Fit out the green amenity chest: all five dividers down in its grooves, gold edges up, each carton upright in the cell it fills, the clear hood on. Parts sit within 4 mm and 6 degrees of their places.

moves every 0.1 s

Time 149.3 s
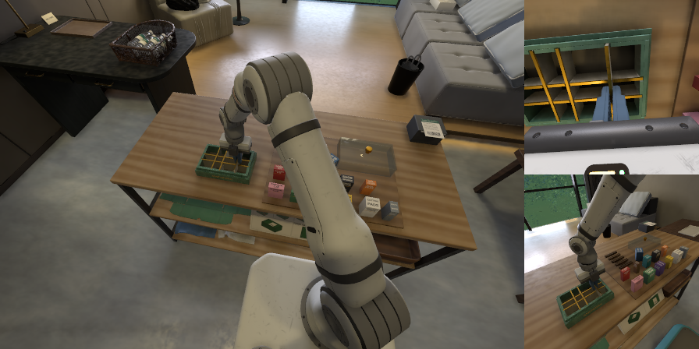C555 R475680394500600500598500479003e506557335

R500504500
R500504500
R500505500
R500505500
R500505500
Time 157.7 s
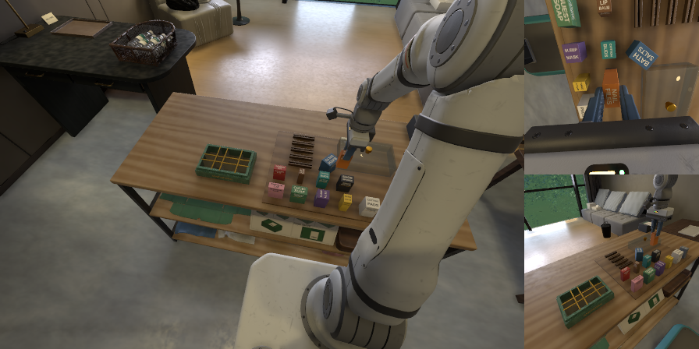C555 R567643374501600500521500598022e554523304

R449492512
R448495512
R448496513
R448498513
R448500513
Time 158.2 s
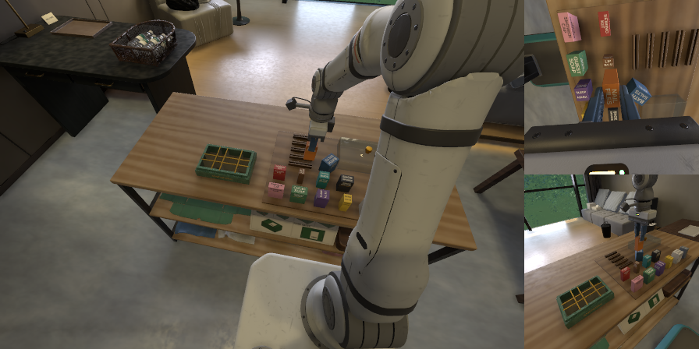C555 R538641380501600500521500598022e543524306

R448501512
R448501512
R449502512
R449504513
R448507512
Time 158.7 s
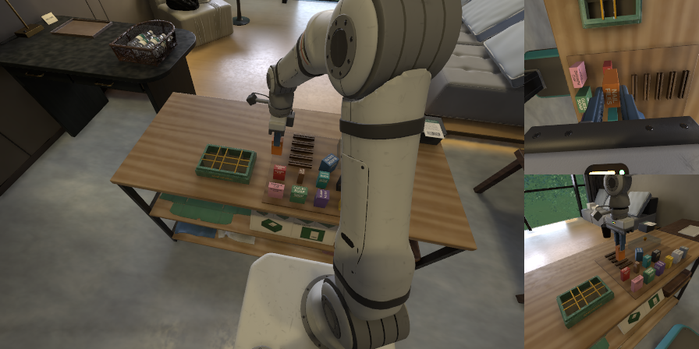C555 R510642387501600500521500598022e531528313

R449510512
R451515512
R453520512
R458528510
R465534508
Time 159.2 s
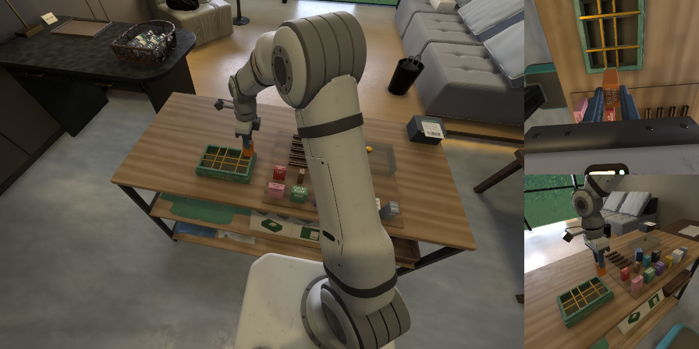C555 R485653392501600500521500598022e517539323

R478533505
R490528502
R497516500
hold
hold
hold
